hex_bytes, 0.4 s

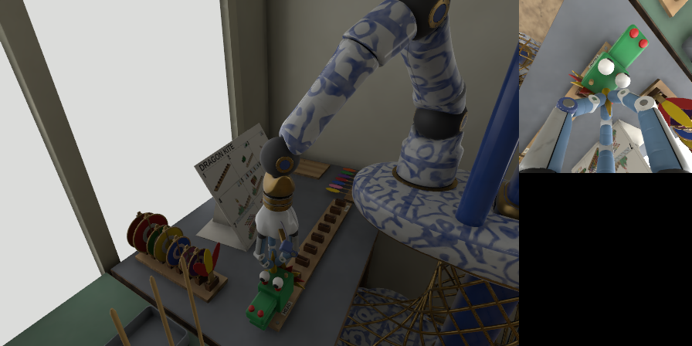R 17 458 453, -5 100 -2, -92 -4 38, 5, tips 0 -8 144, 12 6 146, -9 7 144. Base. Camera 592, -2 46 89, 100 4 0

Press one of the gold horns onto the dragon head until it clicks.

800800800800800800E9180076F83089C85783876B86083D800800800
